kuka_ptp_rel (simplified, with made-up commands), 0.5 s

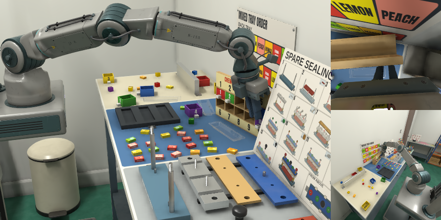R joints 42 68 30 39 -18 65 -42, 717 -365 83, 25 7 -97, 27 -96 0, 13. Torso joints 504. Base. Camera 205 -1472 558, 20 91 -36, 97 -22 -3

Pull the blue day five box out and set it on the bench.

PTP_REL {A1 3.32, A2 -3.72, A3 0.15, A4 8.45, A5 0.41, A6 -3.96, A7 -0.21}
GRIP(6.6)
